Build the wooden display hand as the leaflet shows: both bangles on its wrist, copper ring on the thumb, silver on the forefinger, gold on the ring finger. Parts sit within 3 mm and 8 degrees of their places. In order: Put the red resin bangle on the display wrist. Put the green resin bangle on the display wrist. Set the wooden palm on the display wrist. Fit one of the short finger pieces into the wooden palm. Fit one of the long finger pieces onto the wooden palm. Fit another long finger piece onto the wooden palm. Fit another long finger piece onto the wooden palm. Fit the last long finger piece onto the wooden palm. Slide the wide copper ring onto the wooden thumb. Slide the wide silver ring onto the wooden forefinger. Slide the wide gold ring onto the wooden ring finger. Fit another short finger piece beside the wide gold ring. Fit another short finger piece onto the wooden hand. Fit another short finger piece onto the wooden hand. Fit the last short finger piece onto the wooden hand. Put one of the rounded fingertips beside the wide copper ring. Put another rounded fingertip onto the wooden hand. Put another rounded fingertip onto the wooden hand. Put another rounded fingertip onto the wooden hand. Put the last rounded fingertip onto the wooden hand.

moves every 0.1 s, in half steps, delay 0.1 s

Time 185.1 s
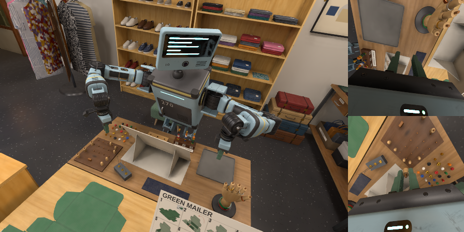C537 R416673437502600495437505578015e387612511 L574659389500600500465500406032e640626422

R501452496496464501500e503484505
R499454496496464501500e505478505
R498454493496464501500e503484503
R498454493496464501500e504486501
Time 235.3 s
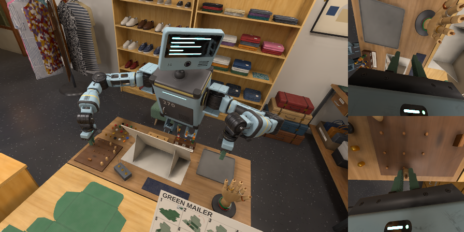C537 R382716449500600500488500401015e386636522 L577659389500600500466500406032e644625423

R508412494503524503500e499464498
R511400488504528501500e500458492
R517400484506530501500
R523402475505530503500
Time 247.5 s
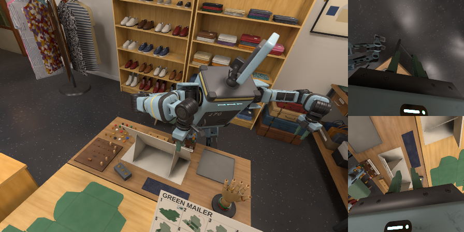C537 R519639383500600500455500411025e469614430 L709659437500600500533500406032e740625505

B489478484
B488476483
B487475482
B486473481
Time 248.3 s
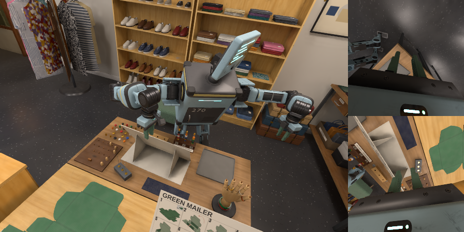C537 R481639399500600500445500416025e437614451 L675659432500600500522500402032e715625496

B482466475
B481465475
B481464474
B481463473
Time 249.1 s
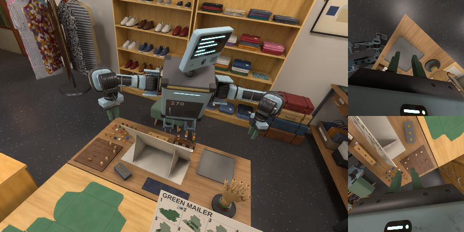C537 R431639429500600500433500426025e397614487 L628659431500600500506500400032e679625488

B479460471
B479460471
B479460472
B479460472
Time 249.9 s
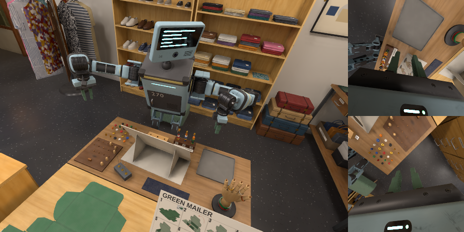C537 R382639470500600500421500439025e359614533 L577659438500600500489500401032e636625485

B480462473
B481463473
B481464474
B481465475
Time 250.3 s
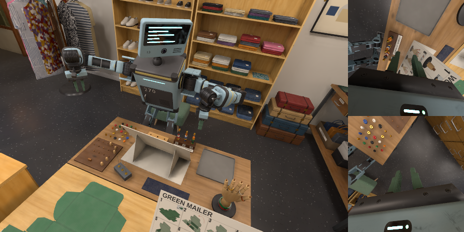C537 R362639492500600500416500446025e343614558 L553659444500600500481500402032e616625487

B482466475
B483467476
B484468477
B484470478
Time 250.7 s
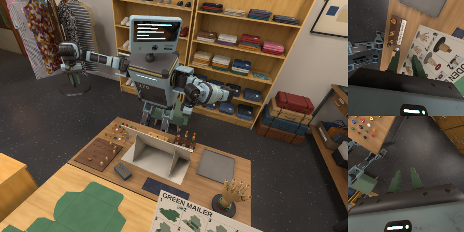C537 R345639514500600500412500452025e332614581 L533659452500600500474500404032e598625490

B485472479
R502500500 B486473481
B487474482
B488476483
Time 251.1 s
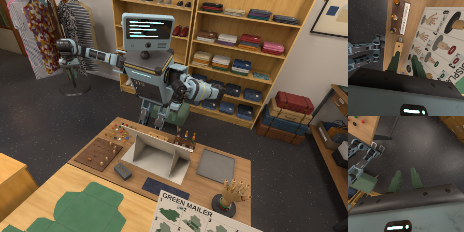C537 R333639533500600500409500458025e323614601 L516659459500600500468500405032e583625493

B489478484
B489480486
B490482487
B492484488
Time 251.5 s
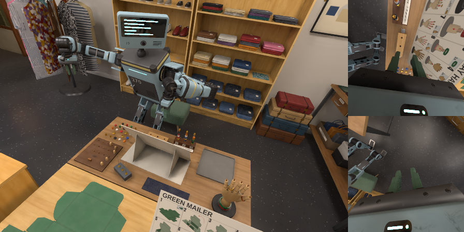C537 R324639548500600500408500462025e317614617 L504659465500600500463500407032e572625496

B493486490
B494488492
B495490493
B496492494
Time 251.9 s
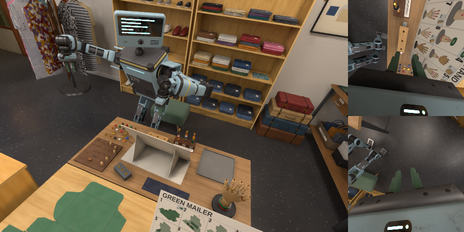C537 R319639557500600500406500465025e314614627 L496659469500600500461500408032e565625499

B497494496
hold
B500499499
hold
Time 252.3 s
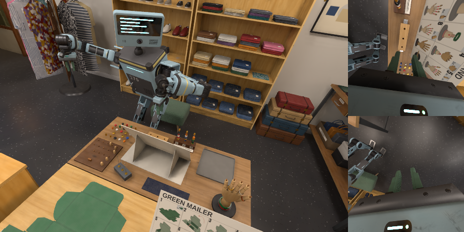C537 R317639560500600500406500466025e312614631 L493659471500600500460500409032e562625500

hold
hold
L496500499500500500491
L483504496
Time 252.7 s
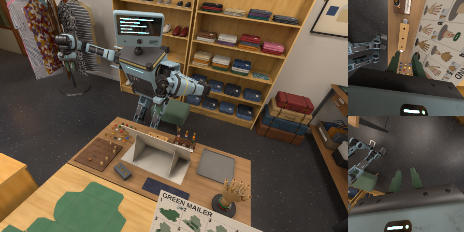C537 R317639560500600500406500466025e312614631 L493659471500600500460500409031e562625500

L461510492
L433516487499500498500
L412520481
L402524479499500498500
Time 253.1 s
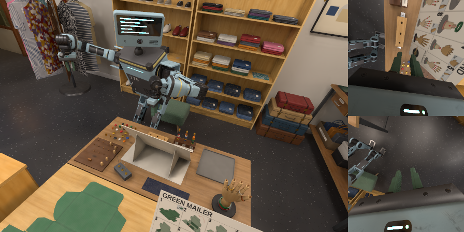C537 R317639560500600500406500466025e312614631 L482661469501600500459500409023e555625494

L398524478499500498500
L398524480499500498500e405498453
L398524480499500498500e403496461
L398524480499502498500e401500468
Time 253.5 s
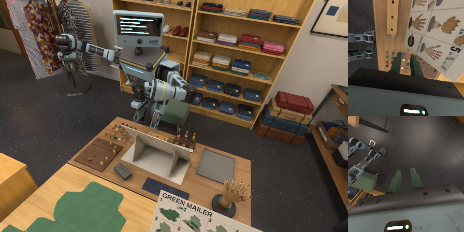C537 R317639560500600500406500466025e312614631 L460667464503600499459501409023e535625482

L398528480497502497500e399504474
L400530479
L402534479499500498500
L402536479
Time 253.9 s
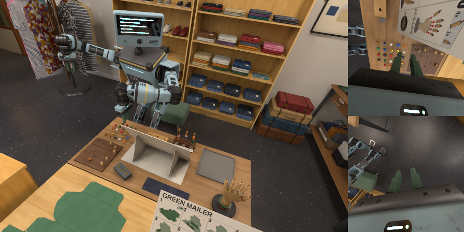C537 R317639560500600500406500466025e312614631 L438673459506600498459501409023e513626476

L404546480499500498500
L411554477497500497500
L421566480
L439580482498502500500e430532515
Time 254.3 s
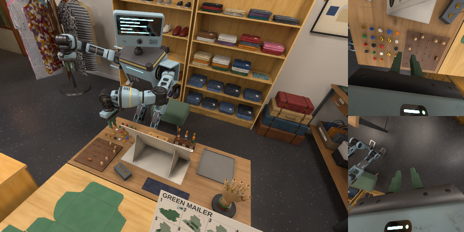C537 R317639560500600500406500466025e312614631 L418684455508600497459501409023e491630476

L459592483496502499500e447536515
L483594487498500500500
L500588492
L508574494
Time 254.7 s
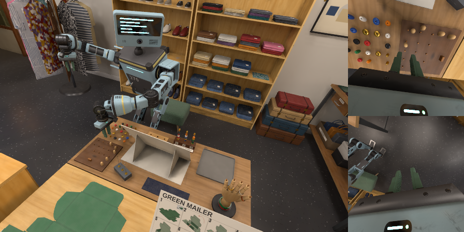C537 R317639560500600500406500466025e312614631 L411703452510599496458501409023e478638480

L507554496
L503528497498500500500
L502510500
hold
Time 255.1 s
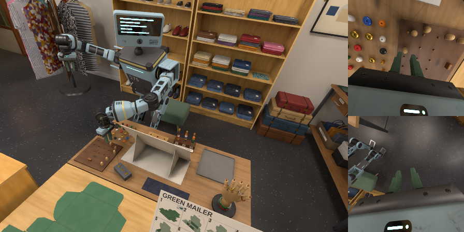C537 R317639560500600500406500466025e312614631 L412713452510599496458500409023e478644481

hold
L500500498
hold
hold
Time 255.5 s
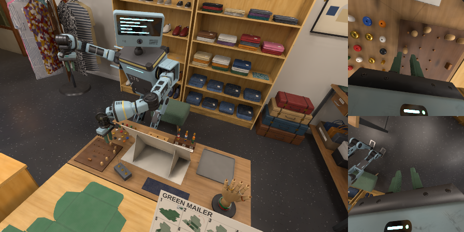C537 R317639560500600500406500466025e312614631 L412713452510599495458500409023e478644481

hold
L506514500
L512528501
L510536501
L502532499
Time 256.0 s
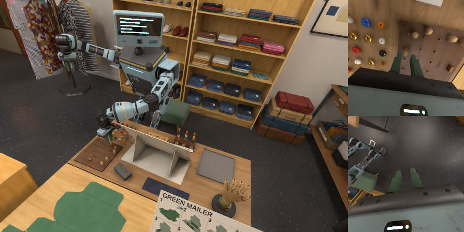C537 R317639560500600500406500466025e312614631 L413716452510599495458500409023e479646481

L500520500
L500506500
hold
hold
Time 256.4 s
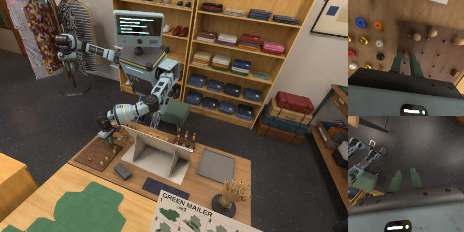C537 R317639560500600500406500466025e312614631 L414720452510599495458500409023e479648481

L500500500500500500477
hold
hold
hold
hold
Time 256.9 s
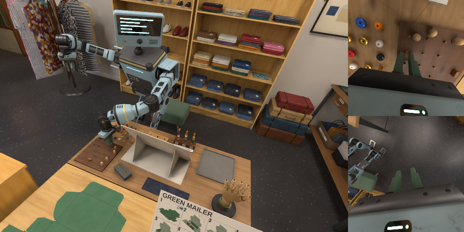C537 R317639560500600500406500466025e312614631 L414720452510599495458500409014e479648481

hold
L498480501
L495456503e504472493
L493428502e504458491
L493410504e504452493
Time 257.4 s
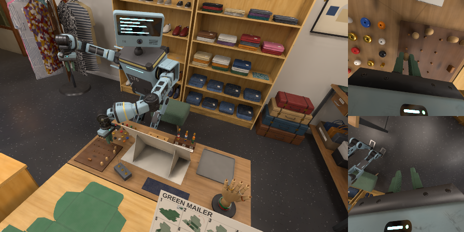C537 R317639560500600500406500466025e312614631 L413714452510599495458500409014e479645481

L492398506501500502500e506450491
L498396508503500503500e515450491
L522402512505502505500
L546410514506502508500
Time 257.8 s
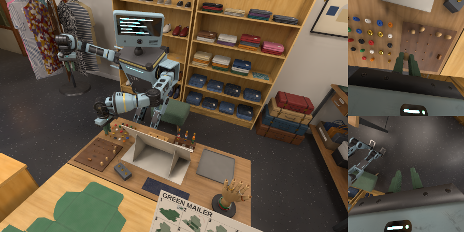C537 R317639560500600500406500466025e312614631 L412692453507600496458500409014e481635479

L566422517506502510500
L576430519507502512500
L582438519508502510500
L586444520508502510500e600480503
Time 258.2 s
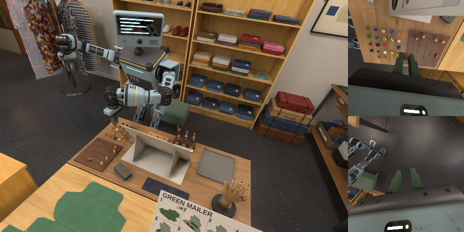C537 R317639560500600500406500466025e312614631 L427675457499600500457500410014e499629475

L590452521508502510500e603484510
L595458522508502510500e605494517
L600470521508504510500e607500525
L600480521506504510500e609502534
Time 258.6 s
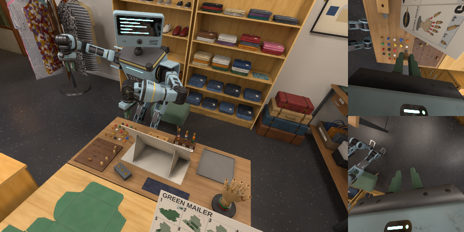C537 R317639560500600500406500466025e312614631 L446665462491599505455501411014e521626477

L602494522506502510500e607508542
L601506524508502510500e608510553
L601514524508502510500
L597522523508502510500
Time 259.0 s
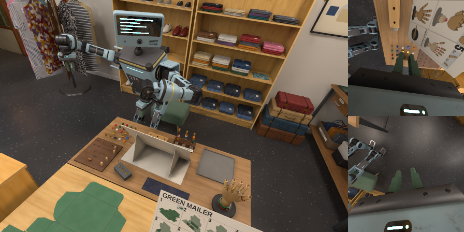C537 R317639560500600500406500466025e312614631 L468664467483598510453501412014e545627487

L595530522506502510500
L590528519506502510500
L570522516504502507500
L547516510503502505500
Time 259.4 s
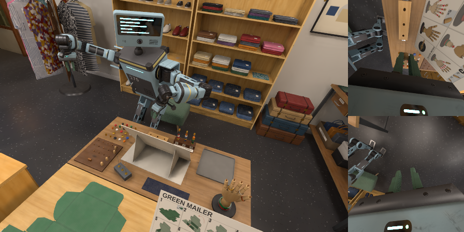C537 R317639560500600500406500466025e312614631 L488670472476596514452501412014e565629502

L523508506
hold
hold
hold
hold
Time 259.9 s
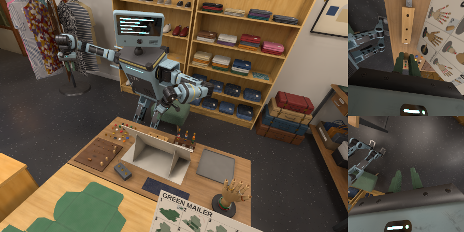C537 R317639560500600500406500466025e312614631 L493671473475595515451501413014e569629508

hold
B500501500
B501503500
B502506501
L502502499 B503509501
B503511501
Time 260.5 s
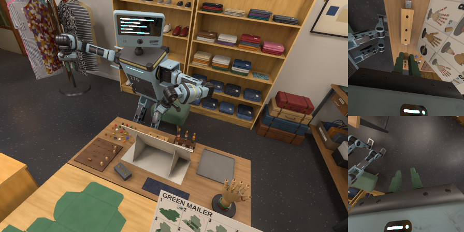C537 R318639559500600500406500465025e313614630 L494671472475596515452501413014e570629507

B504513502
B504515502
B505517502
B506520502
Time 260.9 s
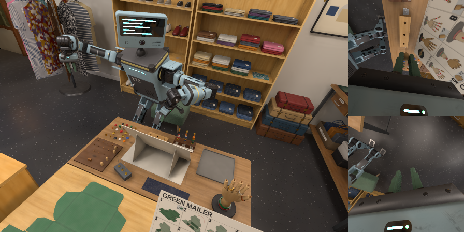C537 R323639554500600500406500465025e317614625 L499671467475596515452501412014e575629504

B506522503
B506524503
L500500500 B507525503
B508527503
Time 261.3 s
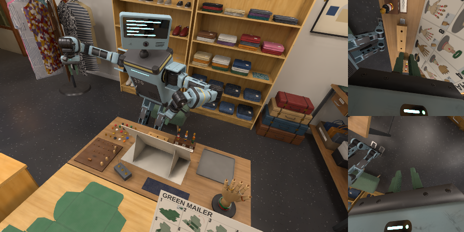C537 R331639545500600500407500464025e324614617 L508671460474595515453501412014e582629498

B509529503
B509531504
B509533504
B509534504
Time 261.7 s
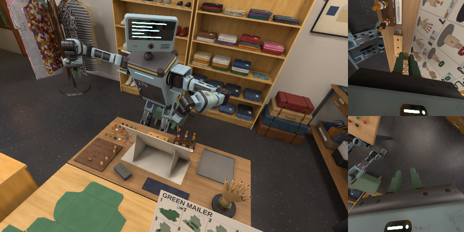C537 R340639534500600500407500463025e333614606 L518671451474596515454501411014e592629489

B510535504
B511536504
B511537504
B511538505
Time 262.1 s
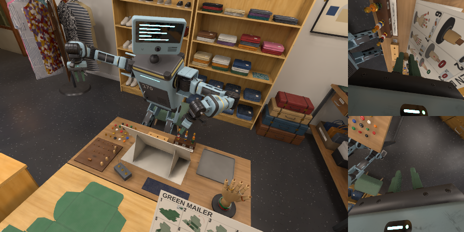C537 R353639521500600500407500462025e344614593 L531671440474595514455501411014e605629480

B511539505
B511539505
B511540504
B511540505
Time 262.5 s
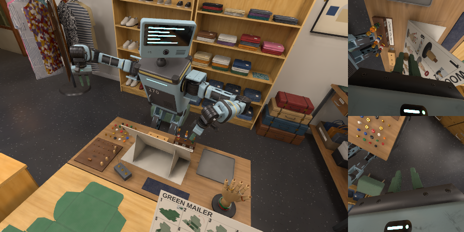C537 R366639507500600500408500461025e356614579 L546671429474595514456501410014e619629469

B511540505
B512540505
B512540504
B511540505
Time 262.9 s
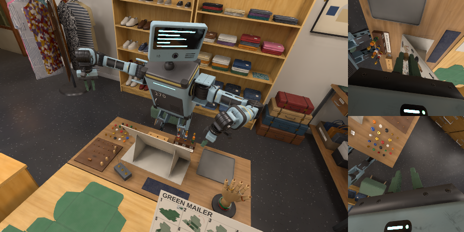C537 R380639493500600500409500459025e369614565 L561671417474595514457501410014e634629459

B511540505
B511539505
B511538504
B511537504
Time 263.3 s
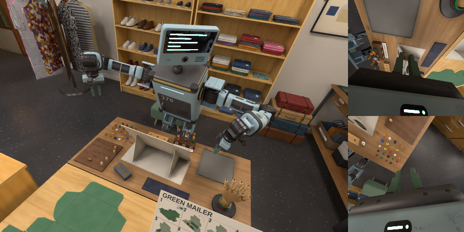C537 R395639479500600500409500458025e382614551 L577671406473595513459501409014e648629448

B510536504
B510535504
B510534504
B509533504
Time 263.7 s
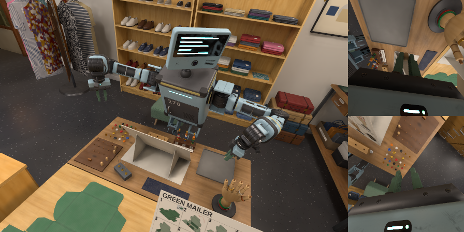C537 R407639466500600500410500457025e394614538 L590671396473595513460501408014e662629439

B509531504
B508529504
B508528503
B507526503
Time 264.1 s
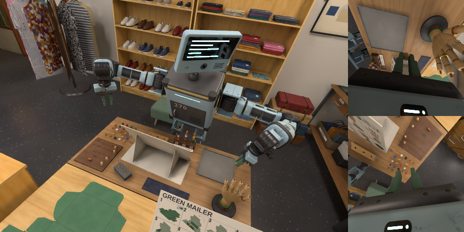C537 R419639456500600500410500456025e405614527 L602671387473595513461501408014e673629431

B507524503
B506522503
B506520502
B505518502
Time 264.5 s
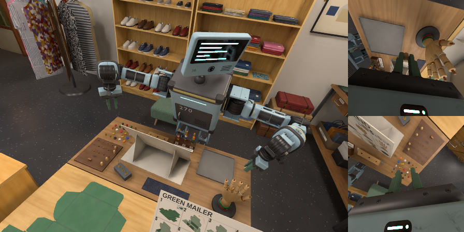C537 R427639448500600500411500455025e414614518 L612671381473595512462501408014e683629425

B505516502
B504513502
B503511501
B502509501
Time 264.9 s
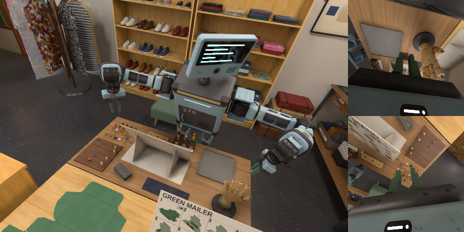C537 R433639442500600500411500455025e419614513 L618671376473595512462501407014e689629421

B502506501
B501504500
hold
hold
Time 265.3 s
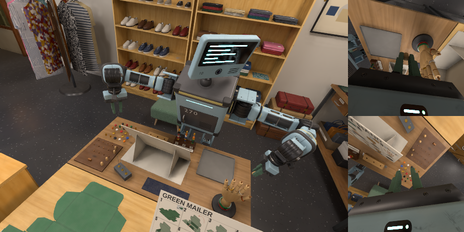C537 R435639441500600500411500455025e422614511 L620671375473595512462501407014e691629420

hold
L499498481501500502500
L496496460502502507500
L492494434504504509500
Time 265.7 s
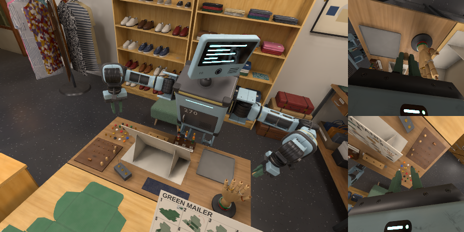C537 R435639441500600500411500455025e422614511 L619671372472595513462501407014e691629419

L489492413503504511500
L486494403505502514500
L485500407504502516500
L483512436501502511500
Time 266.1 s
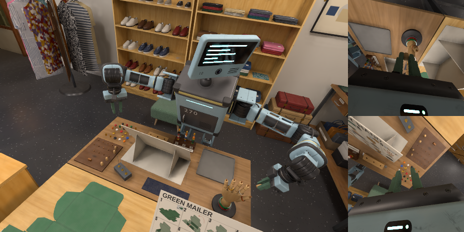C537 R435639441500600500411500455025e422614511 L617670354463591517460501409014e683630408

L484522467500500506500
L490518489500500502500
hold
hold
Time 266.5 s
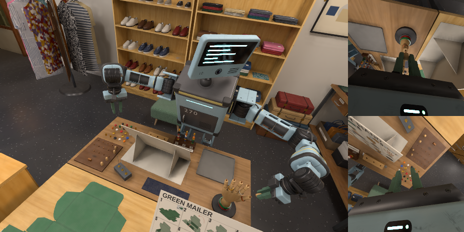C537 R435639441500600500411500455025e422614511 L615673347460590518459500409014e678632402

L500500500
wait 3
L493508502500502498500
L488518505501502496500
L486522505
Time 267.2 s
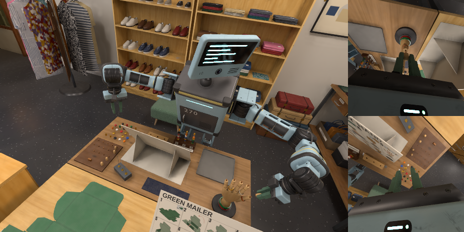C537 R435639441500600500411500455025e422614511 L614674348460590519458500409014e677632402

L488520505
L490520506e500498500
L493516504
L495512503501500502500
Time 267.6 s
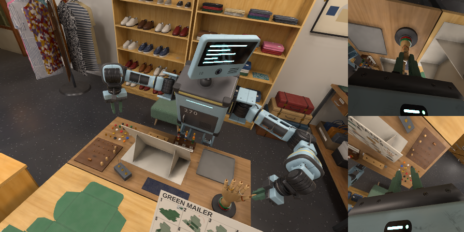C537 R435639441500600500411500455025e422614511 L611678349462590519458501409014e677633401

L497512503503500505500
L496510501
L496506501
L498504501
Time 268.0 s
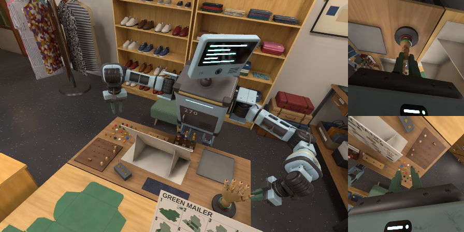C537 R435639441500600500411500455025e422614511 L610681349459589520458501409014e677634401

hold
hold
hold
L500502500500500500510
L498502500500500500509
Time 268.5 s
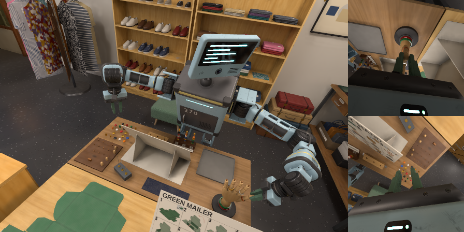C537 R435639441500600500411500455025e422614511 L610681349459589520458501409014e677634401

hold
L500498500
hold
hold
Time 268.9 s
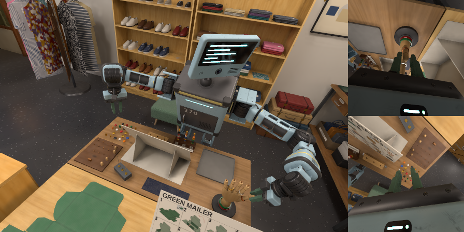C537 R435639441500600500411500455025e422614511 L610681349460589520458501409023e677634401

L500500500
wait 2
L509482496
L518462494
L528446503493500488500
